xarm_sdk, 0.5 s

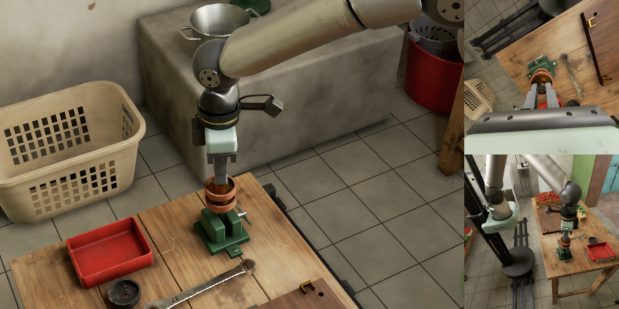R 421 -388 159, 0 0 -100, 38 92 0, 16. Camera 794 378 973, -34 -66 -67, -89 46 0
arm.set_servo_cartesian([421.4, -388.3, 159.0, -179.9, -0.1, 157.6])
arm.set_gripper_position(123)

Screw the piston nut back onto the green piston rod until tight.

arm.set_servo_cartesian([422.4, -388.7, 158.0, -179.9, -0.2, 97.8])
arm.set_gripper_position(0)
